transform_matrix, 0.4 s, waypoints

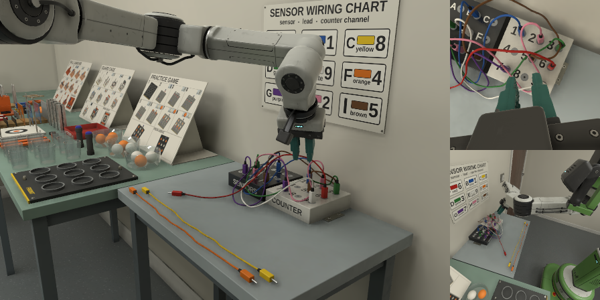R 899 -34 155, 40 31 -86, 61 -79 0, 21. Base. Camera 289 -680 418, 50 82 -28, 85 -52 0
matrix: 0.684 0.611 0.399 0.899 0.527 -0.792 0.308 -0.034 0.504 0.000 -0.863 0.155; gripper: 0.021
base: 0.000 0.000 0.000

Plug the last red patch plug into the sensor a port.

matrix: 0.927 0.115 0.357 0.854 0.107 -0.993 0.043 0.024 0.359 -0.002 -0.933 0.167
